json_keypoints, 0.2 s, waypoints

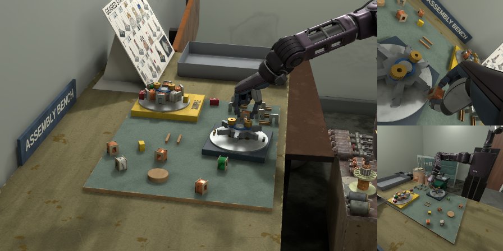R 414 -349 67, 0 -1 -100, 100 -3 0, 10, tips 13 23 104, 13 55 105, 6 38 53, -9 35 47, -18 35 43. Base. Camera 245 1136 734, 19 -88 -43, -97 -22 3
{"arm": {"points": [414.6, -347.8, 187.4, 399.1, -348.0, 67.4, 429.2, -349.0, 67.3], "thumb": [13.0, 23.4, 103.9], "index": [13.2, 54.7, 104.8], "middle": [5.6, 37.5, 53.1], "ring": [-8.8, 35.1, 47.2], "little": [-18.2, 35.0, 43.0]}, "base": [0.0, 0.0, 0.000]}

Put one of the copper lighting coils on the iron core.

{"arm": {"points": [414.0, -345.6, 185.4, 404.1, -346.0, 65.4, 424.1, -346.6, 65.4], "thumb": [14.0, 36.4, 100.4], "index": [15.0, 42.2, 100.5], "middle": [5.6, 37.6, 53.1], "ring": [-8.9, 35.3, 47.0], "little": [-17.7, 34.2, 43.5]}, "base": [-0.1, 0.1, 0.000]}
